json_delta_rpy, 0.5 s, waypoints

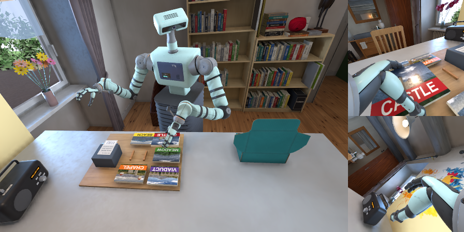R 540 -367 1035, 80 0 -60, 60 0 80, 66, tips 13 0 105, 18 78 105, 3 79 105. L 496 140 868, 20 -54 -82, -94 -35 -1, 81, tips 13 17 100, 18 -96 99, 3 -96 101. Base. Camera 1065 527 1494, -72 -40 -57, -44 90 -8

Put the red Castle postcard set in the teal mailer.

{"right": {"position": {"x": 0.2, "y": 0.0, "z": 0.3}, "rotation": {"roll": -0.1, "pitch": 0.0, "yaw": -0.1}, "thumb": {"thumb_x": 0.1, "thumb_y": -0.1, "thumb_z": 0.0}, "index": {"index_x": 0.0, "index_y": 0.1, "index_z": 0.0}, "middle": {"middle_x": 0.0, "middle_y": 0.2, "middle_z": 0.0}}, "left": {"position": {"x": -61.6, "y": 103.4, "z": 0.0}, "rotation": {"roll": -0.6, "pitch": 0.1, "yaw": 0.1}, "thumb": {"thumb_x": 0.5, "thumb_y": -15.9, "thumb_z": 4.4}, "index": {"index_x": -0.7, "index_y": 10.5, "index_z": 3.5}, "middle": {"middle_x": 0.6, "middle_y": 6.8, "middle_z": 1.5}}, "base": {"forward": 0.2, "left": 0.5, "turn_left": 0.0}}
